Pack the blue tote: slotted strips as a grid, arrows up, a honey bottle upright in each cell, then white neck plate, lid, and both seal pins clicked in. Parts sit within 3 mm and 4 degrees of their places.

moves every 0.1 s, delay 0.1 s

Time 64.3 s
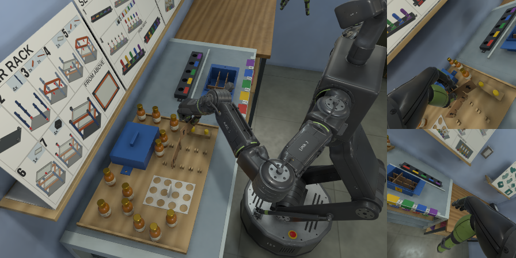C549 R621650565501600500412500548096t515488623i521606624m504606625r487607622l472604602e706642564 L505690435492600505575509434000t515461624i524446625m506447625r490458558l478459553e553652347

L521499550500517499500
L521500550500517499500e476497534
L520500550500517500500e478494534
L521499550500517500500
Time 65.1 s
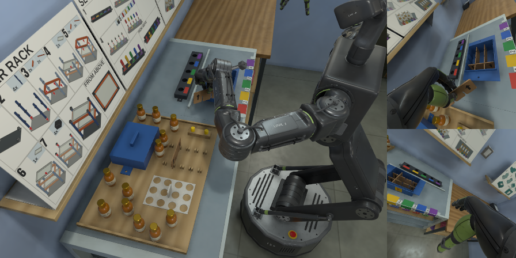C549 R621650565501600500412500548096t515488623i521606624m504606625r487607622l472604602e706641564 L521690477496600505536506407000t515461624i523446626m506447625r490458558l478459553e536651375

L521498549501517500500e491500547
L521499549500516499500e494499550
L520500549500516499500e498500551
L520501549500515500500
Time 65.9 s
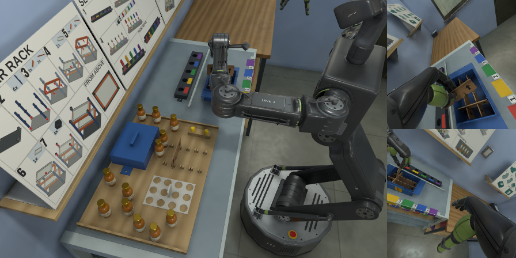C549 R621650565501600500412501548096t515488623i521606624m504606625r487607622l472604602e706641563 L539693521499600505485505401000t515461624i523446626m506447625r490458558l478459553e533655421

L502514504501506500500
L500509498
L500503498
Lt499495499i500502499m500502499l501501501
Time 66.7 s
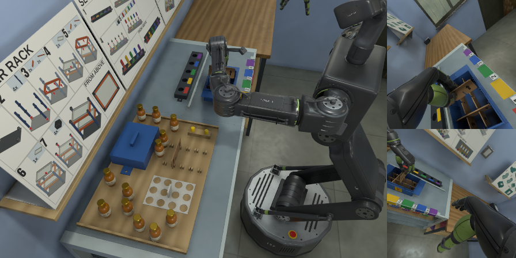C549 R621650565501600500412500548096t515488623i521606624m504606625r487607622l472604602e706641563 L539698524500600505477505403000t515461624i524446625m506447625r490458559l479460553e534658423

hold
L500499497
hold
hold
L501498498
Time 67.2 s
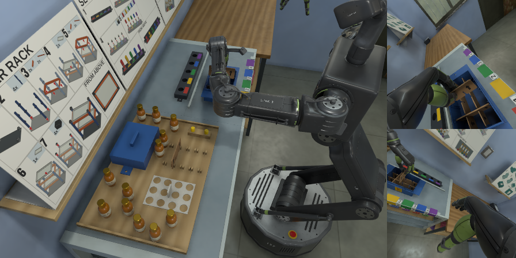C549 R621650565501600500412500548096t515488623i521606624m504606625r487607622l472604602e706641563 L539698523500600505477505403000t515461624i524446625m506447625r490458559l479460553e534658422

hold
hold
L500503498501503499500
L500507498503505497500
L500509498502504497500
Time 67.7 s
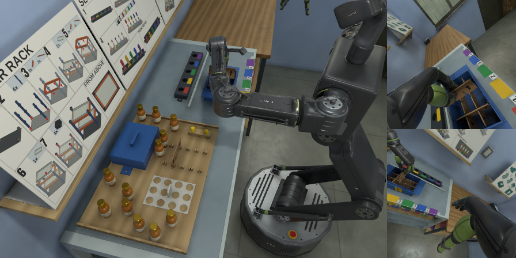C549 R621650565501600500412500548096t515488623i521606624m504606625r487607622l472604602e706641563 L540699523501600506474506404000t515461624i524446625m506447625r490458559l479460553e534661422

L500508498501502499500e500503500
L501505499
hold
hold
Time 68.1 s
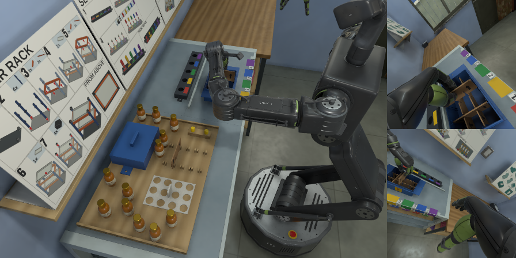C549 R621650565501600500412500548096t515488623i521606624m504606625r487607622l472604602e706641563 L540703523503600508472508404000t515461624i524446625m506447625r490458559l479460553e534662422

hold
L500500499
L500501500501499500500
L500503500
L501506499
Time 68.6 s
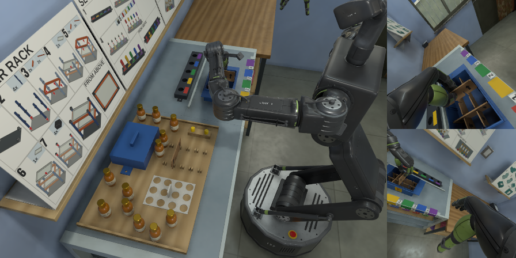C549 R621650565501600500412500548096t515488623i521606624m504606625r487607622l472604602e706641563 L540703523503600508472509404000t515461624i524446625m506447625r490458559l479460553e534662422

L500507498
L500507498
L500504498
hold
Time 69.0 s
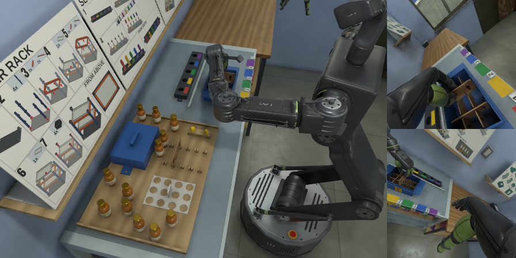C549 R621650565501600500412500548096t515488623i521606624m504606625r487607622l472604602e706641563 L540706523503600508472509404000t515461624i524446625m506447625r490458559l479460553e534664421

L501499499
hold
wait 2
L500503499t500491497i499504498m500504498
L500509499t501487495i499506497m500506497r500500499l500499499
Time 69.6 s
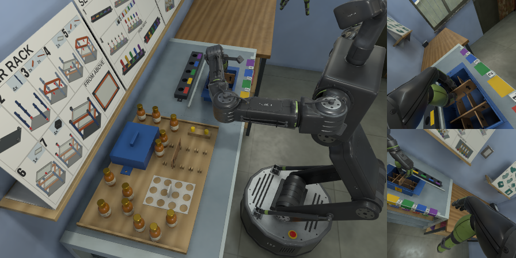C549 R621650565501600500412500548096t515488623i521606624m504606625r487607622l472604602e706641563 L540707523503600509472509404000t515461624i524446625m506447625r490458559l479460553e534664421

L500515498r500499498
L501518498500500499500i499507498m499507497l500499498
L501520499r500499498
L501520499
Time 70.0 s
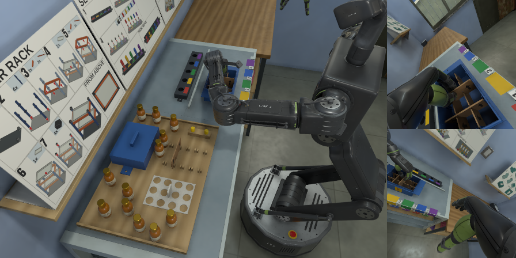C549 R621650565501600500412500548096t515488623i521606624m504606625r487607622l472604602e706641563 L540715523504600508472509404000t515460624i524447625m506447625r490457557l478459552e535669421

L500516499
L500510499
L501504498
hold
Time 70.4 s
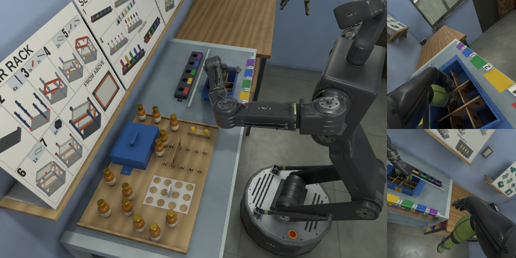C549 R621650565501600500412500548096t515488623i521606624m504606625r487607622l472604602e706641563 L540720523504600508472509404000t515461624i524447625m506448625r490457556l478459551e535672422

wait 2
Lt500493498i499503499m500503499
Lt500499500i500501500m500501500
Lt500502500i500498500m500498500
Lt500504500i500496500m500496500
Lt500506500i500493500m500492500r500501502l500501501
Li500494500m500493500r500500504l500501504
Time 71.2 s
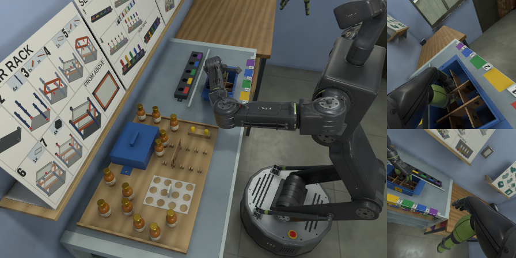C549 R621650565501600500412500548096t515488623i521606624m504606625r487607622l472604602e706641563 L540720523504600508472509404006t515465624i524443625m506443626r490457557l478459551e535672421

Lt500502500m500496500r500502506l500501503
Li500499500r500501503l501501506
L500492499r500500502l501501504
L500480499r500500502l501501504
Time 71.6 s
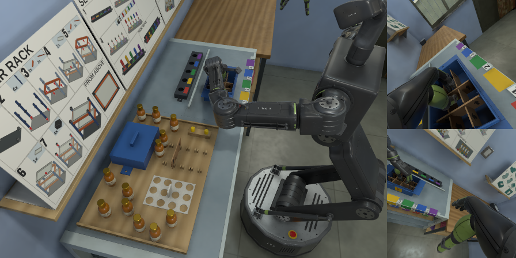C549 R621650565501600500412500548096t515488623i521606624m504606625r487607622l472604602e706641563 L540720523504600508472509404012t515467624i524440625m506439626r490459561l478460556e535672421

L500468498500498500500t500501500i500499500m500499500l500500502e496478499
L499462497500493500500r500500502e495474496
Re501498499 L497461492500488501500r500500502l500500501e494473489
L494464484500484500500
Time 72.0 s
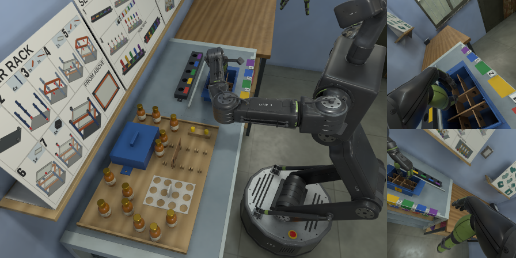C549 R621650565501600500412500548096t515488623i521606624m504606625r487607622l472604602e706642564 L539707523503600509479509403014t515468624i524439625m506438626r490459564l478461559e534665420

L488470474500482500500r500501501
L483479465499481500500r500501501
L480489457499480500500
L477495452500481500500
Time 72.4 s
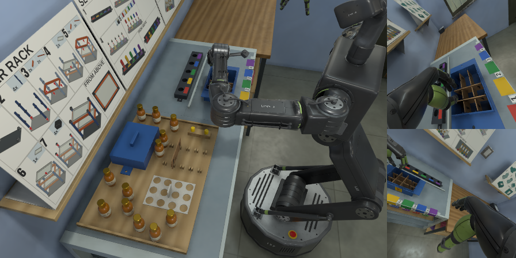C549 R621650565501600500412500548096t515488623i521606624m504606625r487607622l472604602e706641563 L534696511500600509506509401014t515468624i524439625m506438626r490459565l478461560e531655408

L476499449500481500500e502494452
L476500449500481500500e505494454
L476500450499481500500
L476500449499481500500
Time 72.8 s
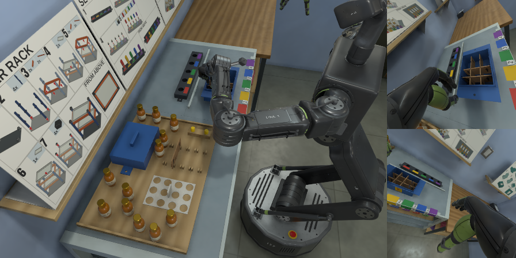C549 R621650565501600500412500548096t515488623i521606624m504606625r487607622l472604602e706641563 L523696489497600509534510407014t515468624i524439625m506438626r490460566l478461560e532653388

L475500449499481500500
L475500449500481500500
L475500449500481501500
L475500449499481501500e518498465
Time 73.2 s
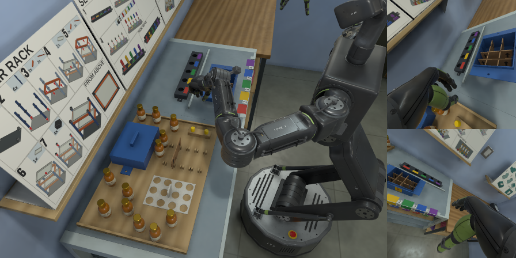C549 R621650565501600500412500548096t515488623i521606624m504606625r487607622l472604602e706641563 L511696465494599508562510422014t515468624i524439625m506438626r490460566l478461560e540654365

L475500449499481500500e518497468
L476500450500482500500e519499471
L475500449499482500500
L475500450499482500500
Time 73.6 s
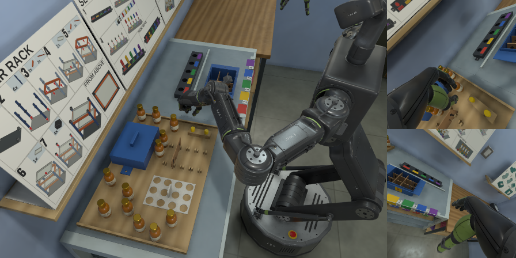C549 R621650565501600500412500548096t515488623i521606624m504606625r487607622l472604602e706641563 L501696443492600506581510442014t515468624i524439625m506438626r490460566l478461560e548654352

L475501451500483500500
L476504451500483500500
L480507458499483501500
L486510471499484501500
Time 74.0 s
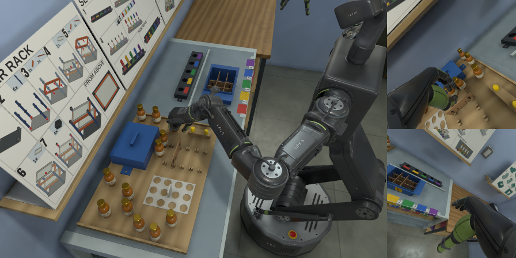C549 R621649565501600500412500548096t515488623i521606624m504606625r487607622l472604602e706641563 L491698422491599504593510465014t515468624i524439625m506438626r490460566l478461560e555654344

L493513485500488500500
L497515495500493500500
L499513499
hold
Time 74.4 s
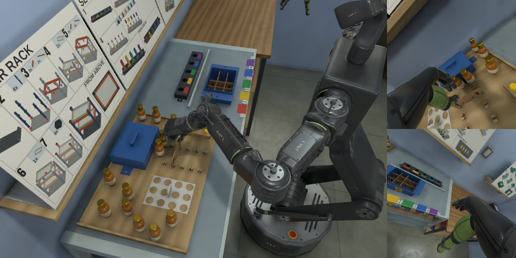C549 R621650565501600500412500548096t515488623i521606624m504606625r487607622l472604602e706641563 L489704418490599503597510476014t515468624i524439625m506438626r490460566l478461560e556655344

L501501500
L501500500
hold
hold
hold
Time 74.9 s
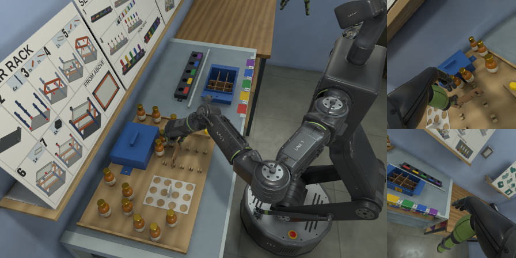C549 R621650565501600500412500548096t515488623i521606624m504606625r487607622l472604602e706641563 L489705418490599503597510476014t515468624i524439625m506438626r490460566l478461560e556656344

hold
L500500501
hold
L501500501
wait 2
L500499500
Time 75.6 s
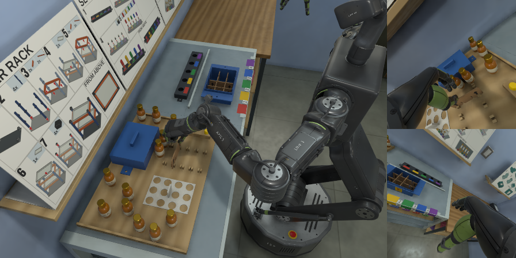C549 R621650565501600500412500548096t515488623i521606624m504606625r487607622l472604602e706641563 L489705419490599503597510476014t515468624i524439625m506438626r490460566l478461560e555656344

L500504500
L501514500
L501522500
L501523500
L501521500
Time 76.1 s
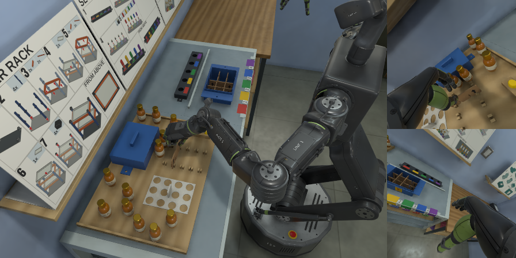C549 R621650565501600500412500548096t515488623i521606624m504606625r487607622l472604602e706641563 L489711419490599503597510476014t515468624i524439625m506438626r490460566l478461560e555657345

L501520500e497501503
L500515500
L500506500
hold
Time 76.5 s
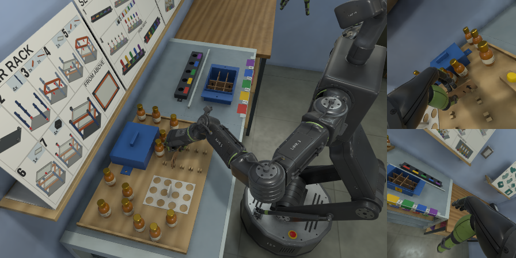C549 R621649565501600500412500548096t515488623i521606624m504606625r487607622l472604602e706641563 L489719419490599503597510476014t515468624i524439625m506438626r490460566l478461560e554658345

hold
Lt500495500i500505500m500506500
hold
Li499506500m500506500
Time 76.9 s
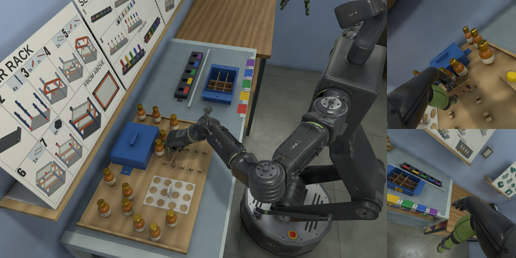C549 R621650565501600500412500548096t515488623i521606624m504606625r487607622l472604602e706641563 L489719419490599503597510476007t515465624i524442626m506442626r490460566l478461560e554658345

Lt500496500i499506500m500506500
Lt500496500i500506500m500506500
Lt500496500
Lt500498499i500502499m500502498
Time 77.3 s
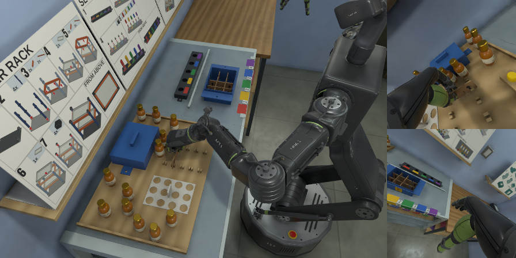C549 R621650565501600500412500548096t515488623i521606624m504606625r487607622l472604602e706641563 L489719419490599503597510476000t515462625i524447626m506447627r490460566l478461560e554658345

Lt501494497i499504498m500504497r500500499l500500499
Lt501489496i498505497m500506496r500500497l501500497
Lt501489496i498506498
Li498506498m499506497r500500497
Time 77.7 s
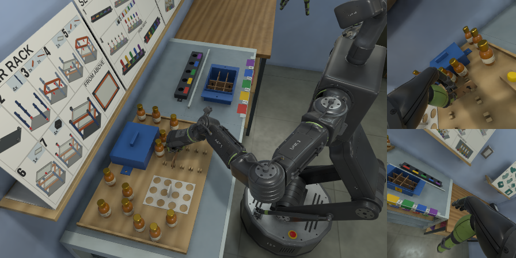C549 R621650565501600500412500548096t515488623i521606624m504606625r487607622l472604602e706641563 L489719419490599503597510476000t515461624i524447625m507447626r490460563l479461557e554658345

L501492500t501491497i499505498r500500497l501500497
L500481500t501493498m499505498
L500466500499504500500i499504498r500500497
L501455500499510500500t501494498m500504498r500500497l500500498
